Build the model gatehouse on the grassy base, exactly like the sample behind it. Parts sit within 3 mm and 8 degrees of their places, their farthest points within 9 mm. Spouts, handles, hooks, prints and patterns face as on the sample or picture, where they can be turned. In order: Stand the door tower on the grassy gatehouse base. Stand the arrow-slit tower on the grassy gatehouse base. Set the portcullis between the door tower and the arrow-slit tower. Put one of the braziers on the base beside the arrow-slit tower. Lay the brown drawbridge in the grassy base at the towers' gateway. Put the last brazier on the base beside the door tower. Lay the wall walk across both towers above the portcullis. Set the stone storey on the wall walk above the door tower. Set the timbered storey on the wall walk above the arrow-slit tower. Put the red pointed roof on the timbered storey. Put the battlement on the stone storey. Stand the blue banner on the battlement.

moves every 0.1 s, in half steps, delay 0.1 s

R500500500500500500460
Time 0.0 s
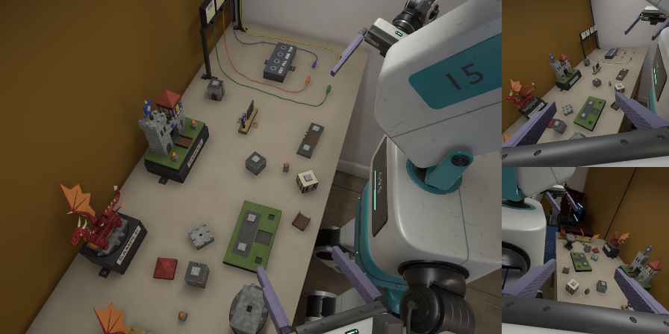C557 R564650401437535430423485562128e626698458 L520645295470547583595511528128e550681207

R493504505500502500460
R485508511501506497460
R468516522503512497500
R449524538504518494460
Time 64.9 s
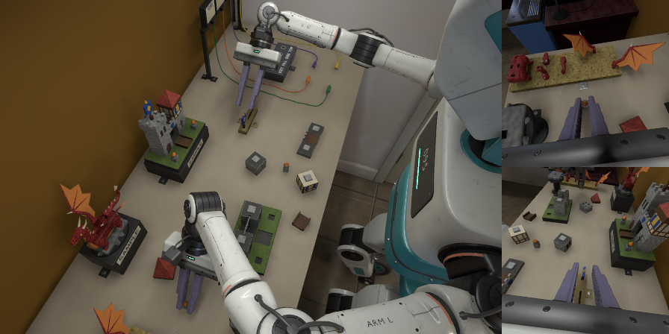C557 R495693426474570433406499535029e583661451 L464704288477582448408500539015e512627259

L542478547499536498500
L541478550500536500500
L541476550500536500500
L541476550499536498500
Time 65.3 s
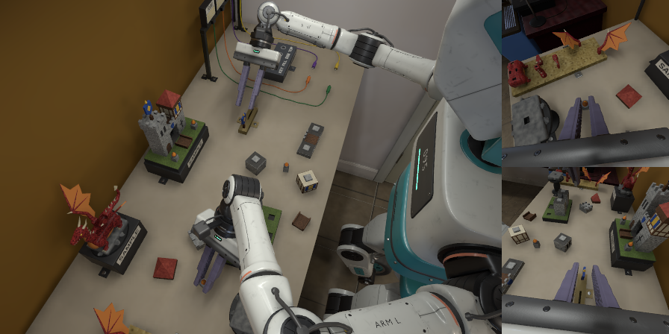C557 R495693426474570433406499535029e583661451 L473699299463582456423500563015e513621259

L541478550499536498500
L544478551502538499500
L544476551502538499500
L543478549499536498500
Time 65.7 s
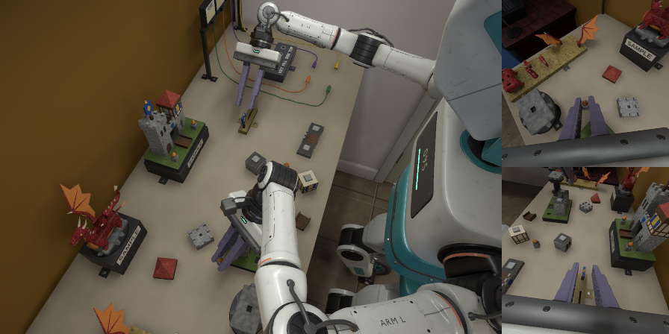C557 R495693426474570433406499535029e583661451 L482694310452582468444500583015e514617260

L542478552499536498500
L544476551500536500500e505476513
L547476551500536500500e505474513
R500500500 L545478552500538500500
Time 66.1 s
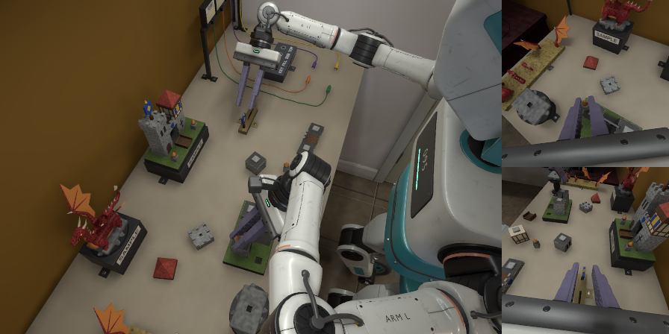C557 R495693426474570433406499535029e583661451 L492689321445582482469500595015e515613262

L543482553500538500500
L545488552502536499500
L545496552502536499500
L542512552499538498500
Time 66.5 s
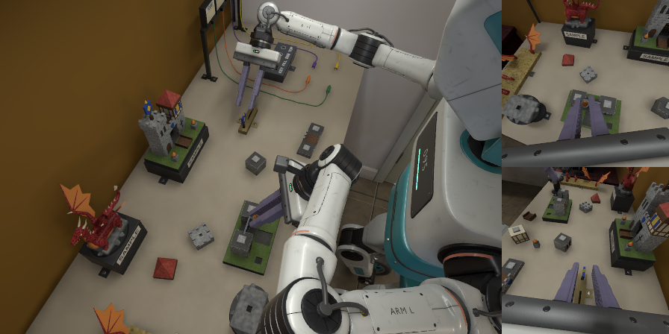C557 R495693426474570433406499535029e583661451 L502685333442582498497500600015e515610266

L541528550499536498500e495508526
L533550543502530499500e491518528
L524566532502522499500
L512574521500514500500
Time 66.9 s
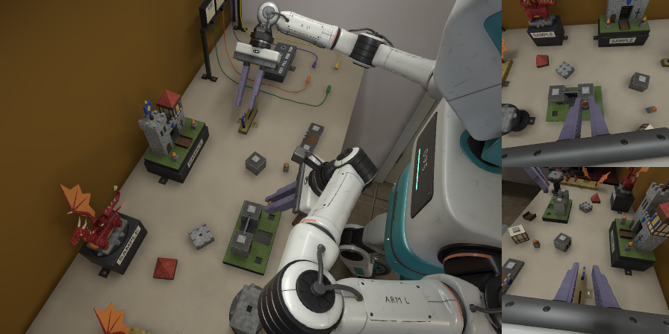C557 R495693426474570433406499535029e583661451 L511691343444582513523500597015e514612272

L503570512500508500500
L499554505
L498536501
L498518501
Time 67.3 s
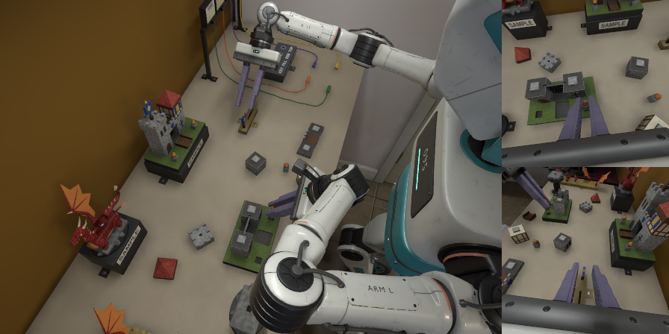C557 R495693426474570433406499535029e583661451 L512705346445582517530500595015e511621277

hold
hold
hold
hold
L499504498
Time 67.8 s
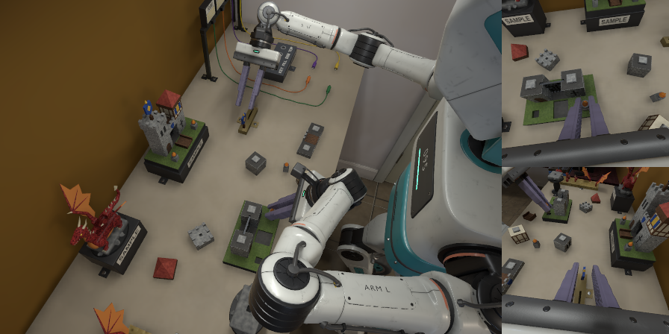C557 R495693426474570433406499535029e583661451 L512708347445582517530500596015e511623277

L499510498
L500512500
L501512502
L500512500e499502503
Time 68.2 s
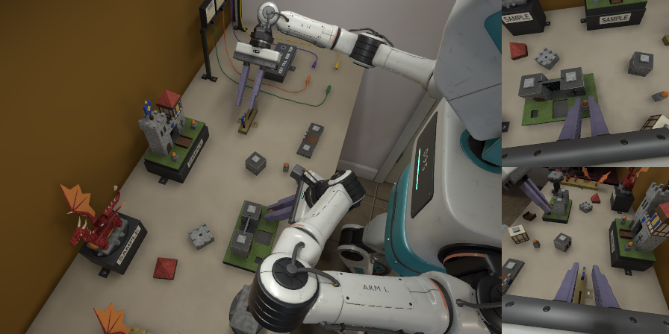C557 R495693426474570433406499535029e583661451 L512709347445582517530500596015e511624278

L500512500e498502501
L502514499e497506499
L500516500e498510504
L500512500e497506499
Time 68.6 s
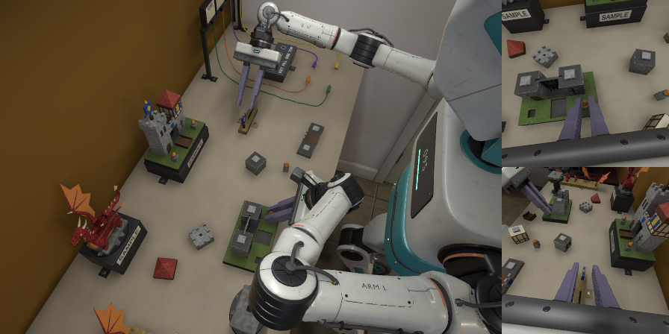C557 R495693426474570433406499535029e583661451 L512712347445582517530500596015e511625278

Le498504501
hold
hold
L500506500
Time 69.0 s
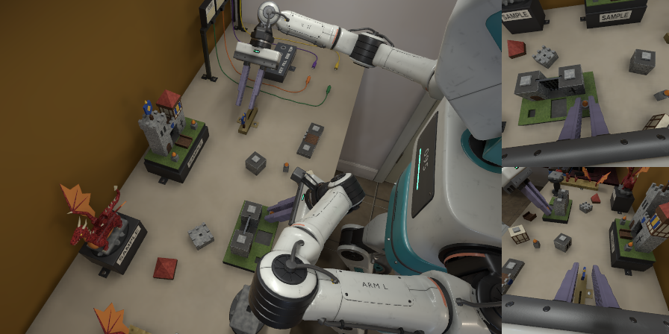C557 R495693426474570433406499535029e583660451 L512712347445582517530500596015e510625279

L500502500501502497515
L500500500
L500500500500500500500
hold
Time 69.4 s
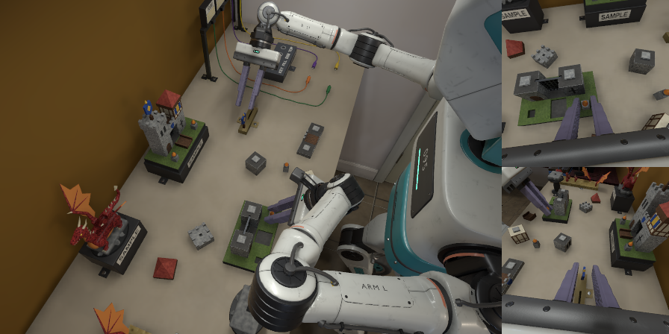C557 R495693426474570433406499535029e583661451 L512712346446582518530500595030e510625278

L500496500
L503486498
L506472499
L509450504500504500500
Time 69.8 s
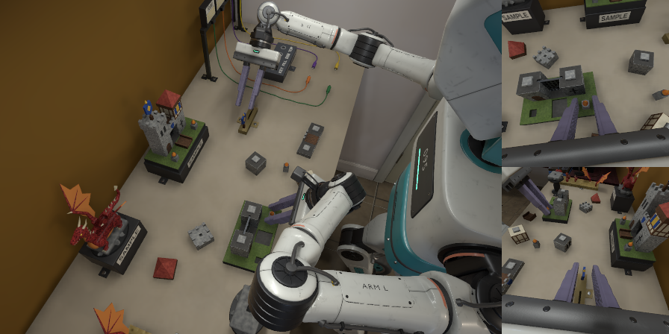C557 R495693426474570433406499535029e583661451 L512710346445582517530500595030e511624278

L510434508499510498500e511454479
L507442512499520498500e511458468
L505462516499530498530e508476458
L502484515498536497500e505490453
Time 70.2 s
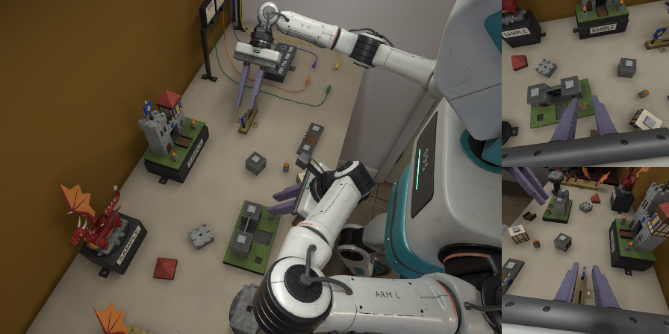C557 R495693426474569433406499535029e583661451 L514697348448582523541500591030e513616274

L501498513498536497500e503502454
L503504510498536497500e504504456
L508506505498538497500e507508456
L511506503498538497500e507504452
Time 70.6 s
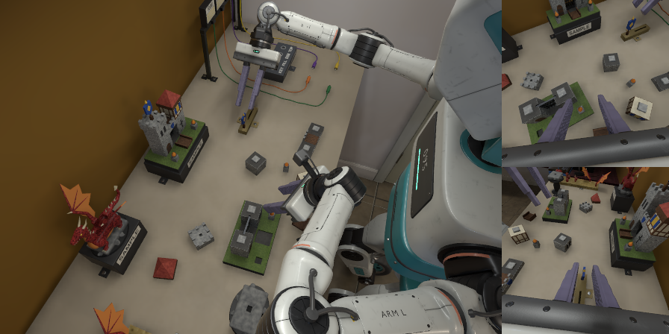C557 R495693426474569433406499535029e583661451 L515697351458584534564500577060e514616264

L512506500498536497500
L512506497499536498500
L518506494497538499500
L519506493496538498500
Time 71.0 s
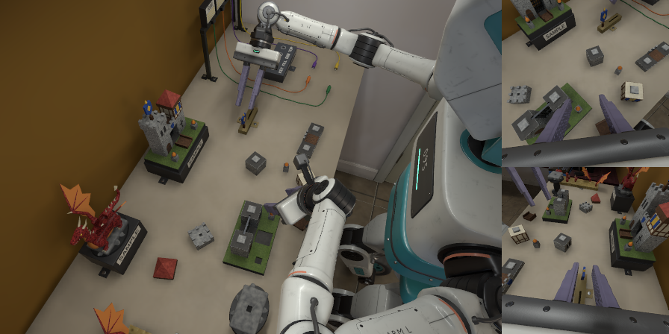C557 R495693426474569433406499535029e583661451 L518698351471585543583500556060e515617254

L520506491496536498500
L519506489497536499500e512498472
L521506488497538499500e512498477
L522506490497538499500e509502481
